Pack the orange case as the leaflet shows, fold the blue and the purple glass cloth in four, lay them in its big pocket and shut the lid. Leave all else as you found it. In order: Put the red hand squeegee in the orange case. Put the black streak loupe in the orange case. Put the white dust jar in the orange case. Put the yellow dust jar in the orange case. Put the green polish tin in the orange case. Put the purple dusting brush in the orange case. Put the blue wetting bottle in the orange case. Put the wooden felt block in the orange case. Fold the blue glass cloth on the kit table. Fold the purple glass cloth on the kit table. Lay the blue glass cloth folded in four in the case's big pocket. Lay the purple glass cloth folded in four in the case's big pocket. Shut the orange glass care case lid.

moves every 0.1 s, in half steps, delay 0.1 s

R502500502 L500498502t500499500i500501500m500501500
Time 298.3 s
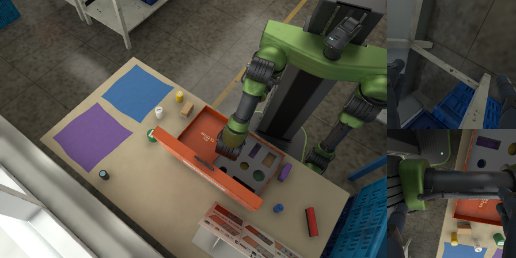C563 R565727408500600500466500406126t500426646i512574647m488574647e542748358 L614878296473588460527547584126t500575645i512426647m488426647e670830376

L506502512t500497501i500502501m500502501
L512510528t500492503i500506502m500506502
L521520548t500495500i500505500m500505500
R502498502 L531526566
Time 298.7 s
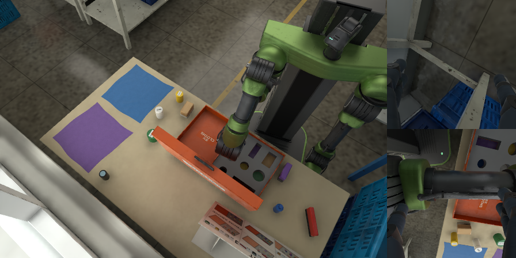C563 R565727408500600500466500406126t500426646i512574647m488574647e542748358 L615879298473588460527547584125t500571647i512429648m488429648e671831377

L541528583i500502499m500502499
L551526595t500497499i500503499m500503499
L560520601i500504499m500504499
L568514601t500495500i500505500m500505500
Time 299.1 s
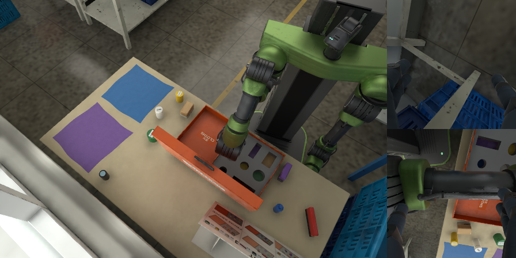C563 R565727408500600500466500406126t500426646i512574647m488574647e542748358 L621883311473588460527547584116t500567646i512434647m488434647e678834388

L574506601t500492500i500506500m500506500
L578502599t500492501i500506501m500506501
L580498599t500498500i500504500m500504500
L582494597t500496500i500505500m500505500
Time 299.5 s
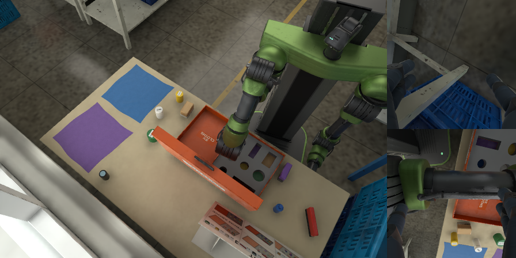C563 R565727408500600500466500406126t500425646i512574647m488574647e542748358 L633885327473588460527547584102t500559646i512440647m488440647e688836405

L585490593t500496500i500501500m500501500
L587486589t500491501i500506501m500506501
L589482585t500498500i500503500m500503500
L589478583t500492499i500511499m500511499
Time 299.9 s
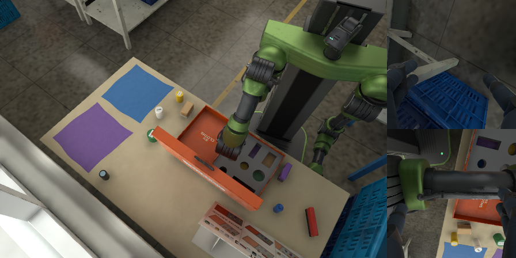C563 R565727408500600500466500406126t500425646i512574647m488574647e542748358 L647883342473588460527547584092t500554647i512444647m488444647e698834422

L585478579t500492499i500510499m500510499
L579480571t500499500i500501500m500501500
L567484561t500489499i500508500m500508500
L553486549t500498500i500502500m500502500
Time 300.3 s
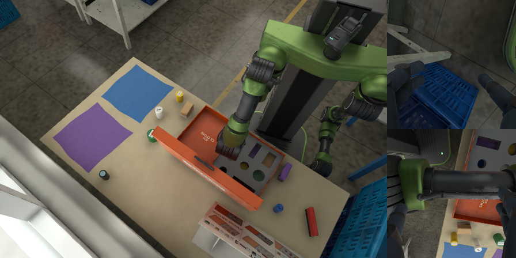C563 R565727408500600500466500406126t500425645i512574647m488574647e542748357 L660880354473588460527547584080t500549646i512452647m488452647e703828439

L537490535t500487499i500511500m500511500
Lt500501500i500501500m500501500
Lt500501500
Li500498500m500498500
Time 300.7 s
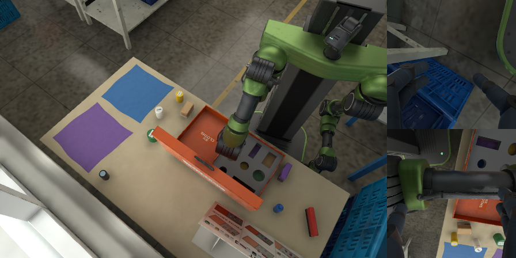C563 R565727408500600500466500406126t500425645i512574647m488574647e542748357 L666879359473588460527547584065t500541645i512459647m488459647e702824449

hold
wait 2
R500496502 L500496502
R500490502e500490500 L500490502e500490500
R502480502e500482500 L500482502e500480500
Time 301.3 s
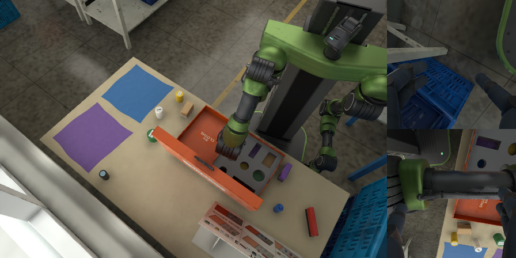C563 R565726408500600500466500406126t500425645i512574647m488574647e542748358 L666878359473588460527547584069t500544646i512457647m488457647e702824449

R502472502e500472500 L500472500e500470500
R502464502e500466500 L500464500e500462500
R502456502e500458500 L500456500e500456500
R500448502e500448500 L500448500e500450500
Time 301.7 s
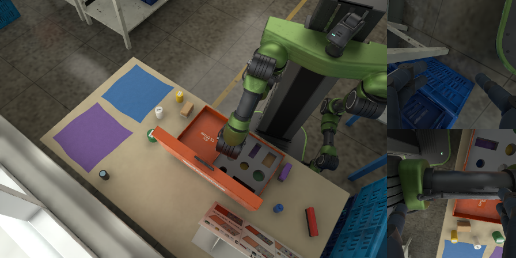C563 R565722408500600500466500406126t500425645i512574647m488574647e542744358 L666874359473588460527547584069t500544646i512457647m488457647e702820449

R500440502e500440500 L502440500e500446500
R500432502e500432500 L502432500e498444500
R502432502e500434500 L502432502e500444500
R502438502e500440500 L500438502e500444500
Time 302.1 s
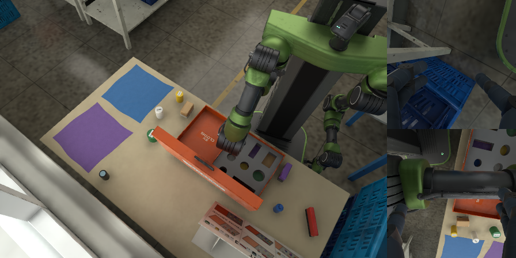C563 R565712408500600500466500406126t500425645i512574647m488574647e542735358 L666864359473588460527547584069t500544646i512457647m488457647e701812449

R502440502e500442500 L500440502e500444500
R502442502e500444500 L500442500e500444500
R502442502e500444500 L500442500e500444500
R502442502e500444500 L500442500e500444500
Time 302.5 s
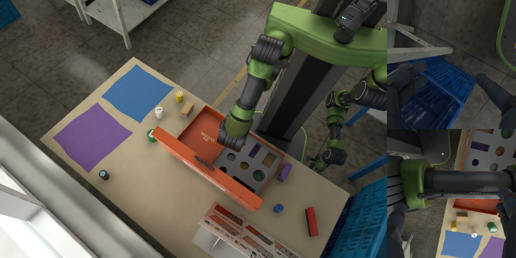C563 R565703408500600500466500406126t500425645i512574647m488574647e542725357 L666855359473588460527547584069t500544646i512457647m488457647e702803449

R500444502e500446500 L500444502e500444500
R500442502e500444500 L500444502e500444500
R500444502e500446500 L500446502e500444500
R502442502e500444500 L502442500e500444500
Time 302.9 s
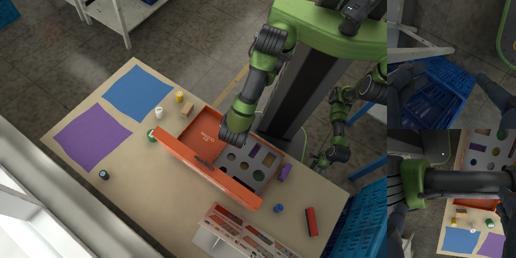C563 R565694408500600500466500406126t500425646i512574647m488574647e542716357 L666846359473588460527547584069t500544646i512457647m488457647e702794449

R502444502e500444500 L502442500e498444500
R502444502e500446500 L502444500e498444500
R502446502e500446500 L500446502e500444500
R502446502e500446500 L500446502e500444500
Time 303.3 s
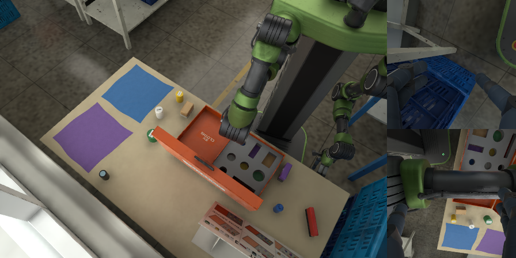C563 R565685408500600500466500406126t500425646i512574647m488574647e542707357 L666837359473588460527547584069t500544646i512457647m488457647e701785449

R502442502e500444500 L500442502e500444500
R500442502e500442500 L500442500e500444500
R500442502e500444500 L500442500e500444500
R500444502e500446500 L500444500e500444500
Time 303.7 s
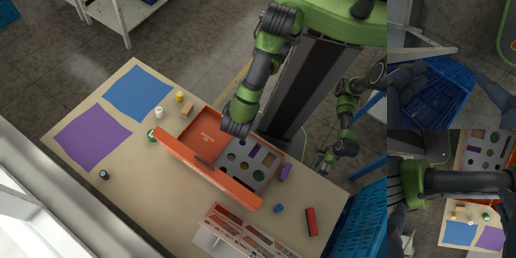C563 R565676408500600500466500406126t500425646i512574647m488574647e542698357 L666828359473588460527547584069t500544646i512457647m488457647e702776449

R502442502e500444500 L502442502e500444500
R502442502e500444500 L502442502e500444500
R502444502e500444500 L502444502e500444500
R502442504e500444500 L500442502e500444500
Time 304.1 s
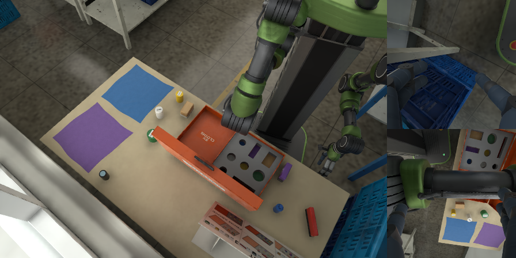C563 R565667407500600500466500406126t500425646i512574647m488574647e542689357 L666819359473588460527547584069t500544646i512457647m488457647e702767449

R502444502e500446500 L500444500e500444500
R502442502e500444500 L500442500e500444500
R502442502e500444500 L500442500e500444500
R502442502e500442500 L502442502e500444500
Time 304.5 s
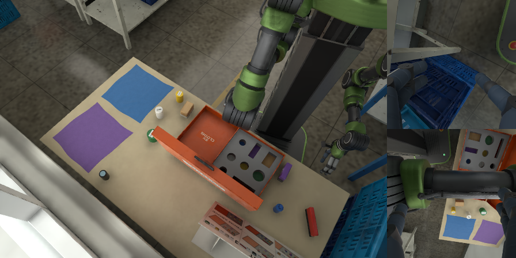C563 R565658407500600500466500406126t500425646i512574647m488574647e542680357 L666810359473588460527547584069t500544646i512457647m488457647e702758449

R500444502e500446500 L502446502e500444500
R500444502e500444500 L502444502e500444500
R500444504e500446500 L500444502e500444500
R502444504e500444500 L500442502e500444500
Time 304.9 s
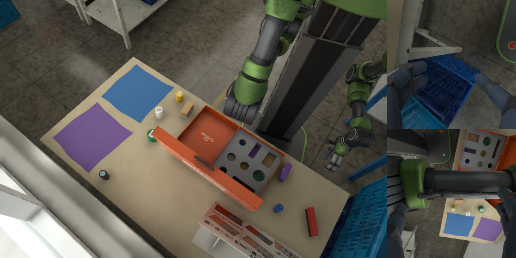C563 R565649407500600500466500406126t500425646i512574647m488574647e542671357 L666801359473588460527547584069t500544646i512457647m488457647e701749449

R502444504e500446500 L500444502e500444500
R502442502e500444500 L500444500e500444500
R502442502e500444500 L500442500e500444498
R502442502e500444500 L500442500e500444500
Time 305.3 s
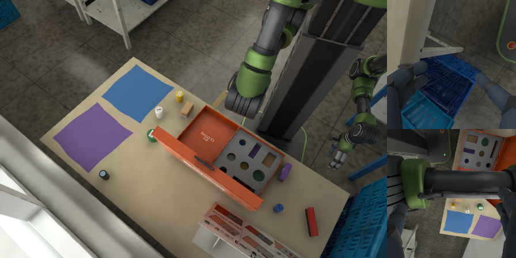C563 R565640408500600500466500406126t500425646i512574647m488574647e542662357 L666792359473588460527547584069t500544646i512457647m488457647e702740449

R502444502e500446500 L502444502e500444500
R502448502e500450500 L502448502e500444500
R502456502e500458500 L502456502e500444500
R502464502e500466500 L500464502e500452500
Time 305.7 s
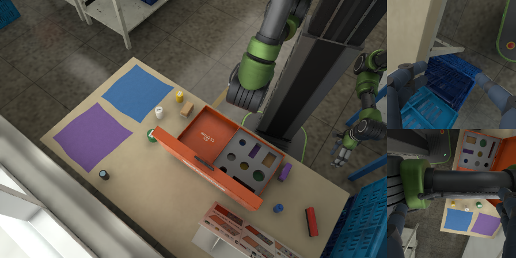C563 R565631408500600500466500406126t500425646i512574647m488574647e542653357 L666783359473588460527547584069t500544646i512457647m488457647e702731449

R502472502 L500472502e500464500
R500480502 L500480502e500478500
hold
hold
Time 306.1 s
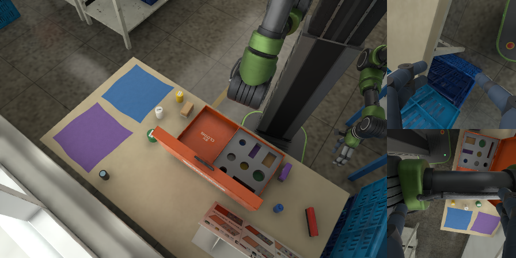C563 R565627407500600500466500406126t500425646i512574647m488574647e542649357 L666779359473588460527547584069t500544646i512457647m488457647e702724449

hold
R502498504
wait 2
R498492498506502496500
R494486494512502492500t500501500i500499500m500499500
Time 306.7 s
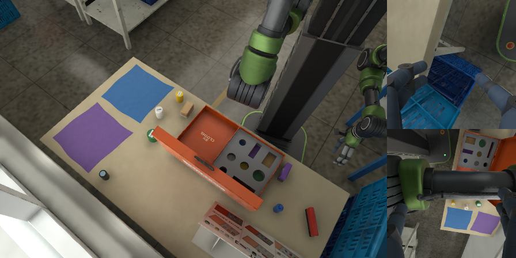C563 R565627408500600500466500406126t500425646i512574647m488574647e542648358 L666779359473588460527547584069t500544646i512457647m488457647e702724449

R488480488520504486500
R484476484526504482500
R480474480532506477500
R478472478536506473500
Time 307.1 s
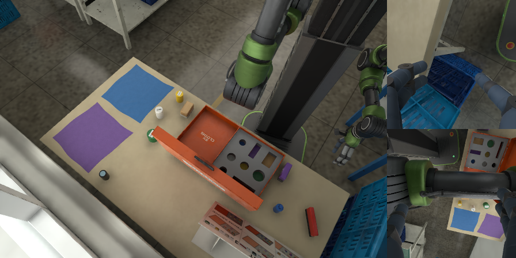C563 R563624406508599511465513407126t500426646i512573647m488573647e540651359 L666779359473588460527547584069t500544646i512457647m488457647e702724449

R476472476538506469500t500504502i500497501m500497501
R476472476541506467500t500502500i500499500m500499500
R476474476539506465500t500504501i500497501m500497501
R476476474537508463500t500500499i500499499m500499499
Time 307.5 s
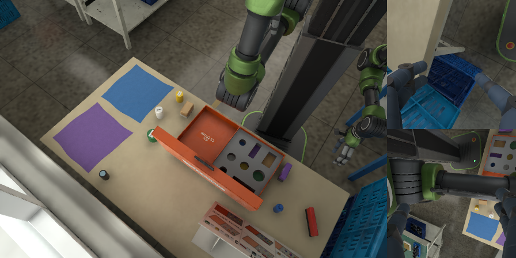C563 R559619402525591532466539414125t500429646i512571647m488571647e536659362 L666779359473588460527547584069t500544646i512457647m488457647e702724449

R476478476535508463500t500503501i500497501m500497501
R476480476533510461500t500500499i500500499m500500499
R478484478531510458500t500503501i500498501m500498501
R478486480529512458500t500500499i500500499m500500499
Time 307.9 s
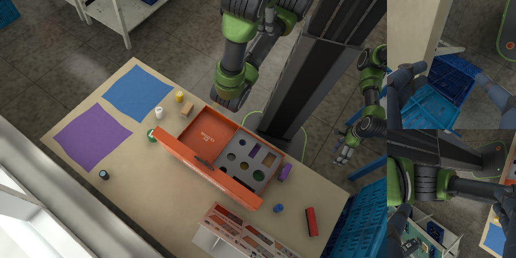C563 R556616398545576546473561426121t500431646i512569647m488569647e533668367 L666779359473588460527547584069t500544646i512457647m488457647e702724449

R478490484527514456500t500503501i500498501m500498501
R480490486525518456500t500499499i500500499m500500499
R482492488523520456500t500503501i500498501m500498501
R486490490519520454500t500499499i500500499m500500499
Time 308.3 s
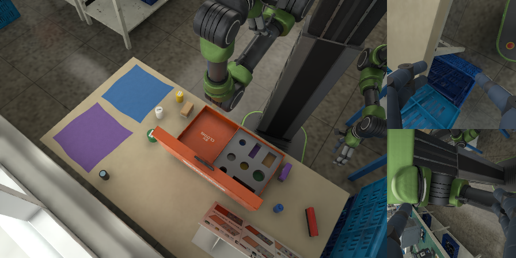C563 R553613395565556552484577438119t500432646i512568647m488568647e530677373 L666779359473588460527547584069t500544646i512457647m488457647e702724449

R488488492517522454500t500503501i500498501m500498501
R488482492517522454500t500499499i500500499m500500499
R488478490517524454500t500503501i500498501m500498501
R486476488515524456500t500499499i500500499m500500499
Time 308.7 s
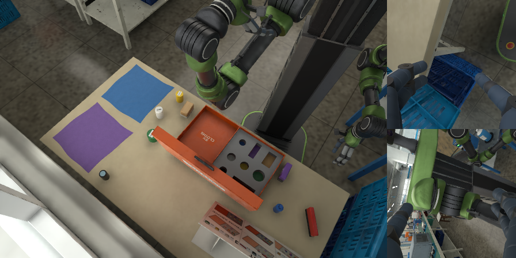C563 R551611393582532548498585447116t500433646i512566647m488566647e528686381 L666779359473588460527547584069t500544646i512457647m488457647e702724449

R484474484515526456500t500503500i500498500m500498500
R482472482513526456500t500499499i500500499m500500499
R478470478513528456500t500503501i500498501m500498501
R474470476513528456500t500498499i500501499m500501499
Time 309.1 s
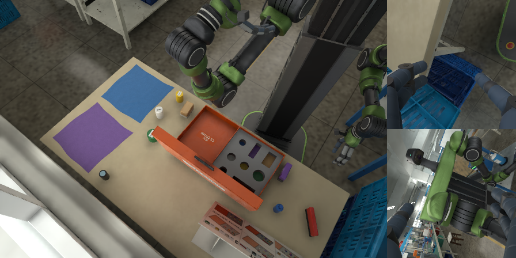C563 R548606390593507537512587453114t500434646i512565647m488565647e527694387 L666779359473588460527547584069t500544646i512457647m488457647e702724449

R470470474513530456500t500499499
R468472473513530458500t500498499
R464472471513530458500t500504501i500497501m500497501
R460474469513532458500t500501500i500499500m500499500
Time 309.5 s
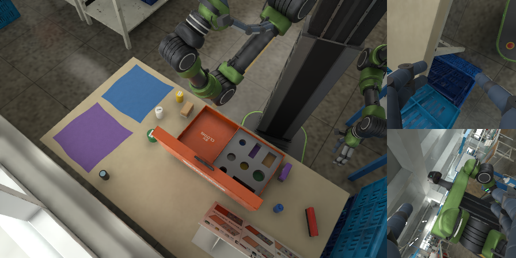C563 R543601385596482521525586456115t500433645i512566646m488566646e527700393 L666779359473588460527547584069t500544646i512457647m488457647e702724449

R455476467513532460500
R451478467513534460500
R447480467513534462500
R445482467513536462500t500501500i500499500m500499500
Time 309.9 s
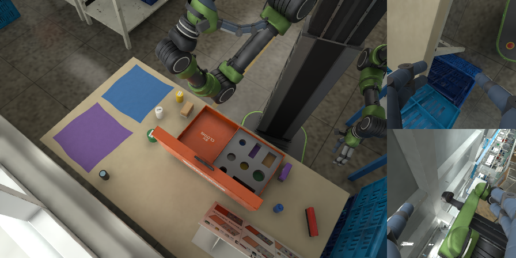C563 R535597379592460502536582456113t500435646i512564647m488564647e528705399 L666779359473588460527547584069t500544646i512457647m488457647e702724449

R441484467515536462500
R437486467515536462500
R433490467515536462500
R429494467515538464500
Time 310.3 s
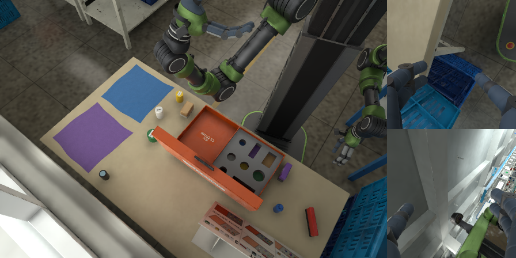C563 R525594373580443481544577454111t500436646i512564647m488564647e529709404 L666779359473588460527547584069t500544646i512457647m488457647e702724449

R424498469515538464500t500501500i500499500m500499500
R422502471517538464500
R418506475517538466500t500504501i500496501m500496501
R416510477517538466500t500500499i500499500m500499500
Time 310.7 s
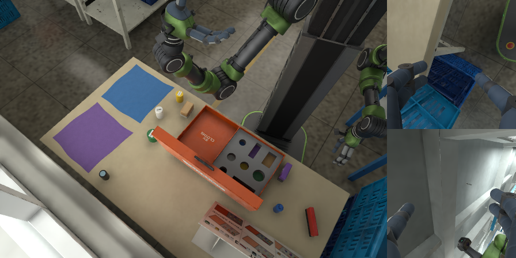C563 R512594367561431461549572451109t500436646i512563647m488563647e531712408 L666779359473588460527547584069t500544646i512457647m488457647e702724449

R414516479519538466500t500503501i500497501m500497501
R414520481519538466500t500499500i500501500m500501500
R412526485519536466500t500500499i500500499m500500499
R412528487521536466500t500499500i500501500m500501500
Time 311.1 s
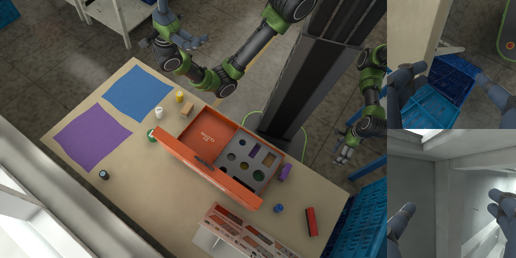C563 R497596363538427443551568447106t500438646i512561647m488561647e532715412 L666779359473588460527547584069t500544646i512457647m488457647e702724449

R412534491521536466500t500504500i500497500m500497500
R412538493523538466500t500501500i500499500m500499500
R412544495523538468500t500504500i500497500m500497500
R412546497523536468500t500499500i500501500m500501500
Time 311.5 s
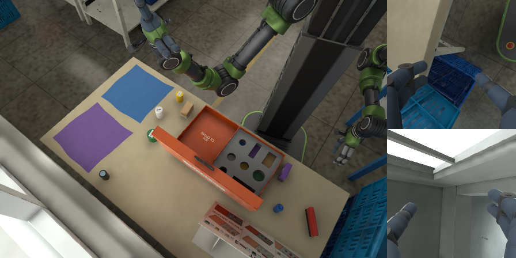C563 R482602361512430430552564444103t500440646i512560647m488560647e534718416 L666779359473588460527547584069t500544646i512457647m488457647e702724449

R412552501525536468500i500500499m500500499
R414554503525536468500t500499500
R418558507527536468500i500499500m500499500
R420560509527534468500
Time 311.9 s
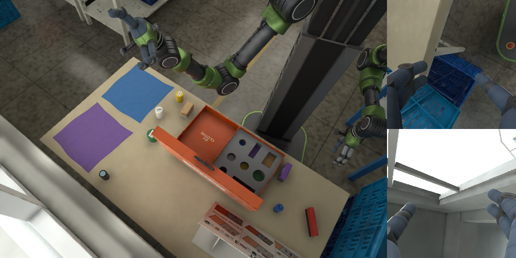C563 R466611360486440422552563442103t500439646i512559646m488559646e535719418 L666779359473588460527547584069t500544646i512457647m488457647e702724449

R422562509529534468500t500501500
R424564511528532470500t500499500
R426566511530532470500t500504500i500496500m500496500
R428570513530532470500t500502500i500498500m500498500
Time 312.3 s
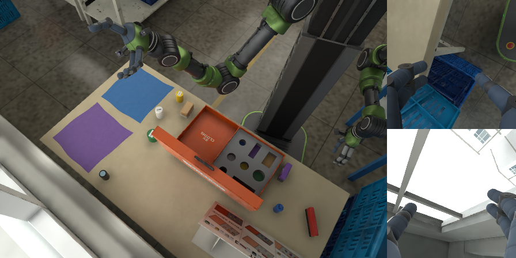C563 R453622361462456418552563442102t500439646i512559647m488559647e536720420 L666779359473588460527547584069t500544646i512457647m488457647e702724449

R430574515533532469500t500506501i500496501m500496501
R432578517533530469500t500501500i500499500m500499500
R434582519535528469500
R438586519535528469500i500501500m500501500
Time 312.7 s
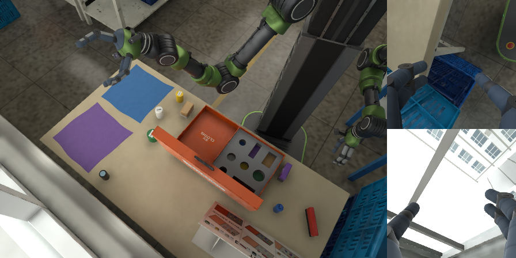C563 R440634363443479421553564445095t500444646i512556647m488556647e536720421 L666779359473588460527547584069t500544646i512457647m488457647e702724449

R440588521535526469500t500503500i500498500m500498500
R444592523535524467500t500499500i500500499m500500499
R448594527535524467500t500503500i500497500m500497500
R452596529537522467500t500499500i500501500m500501500
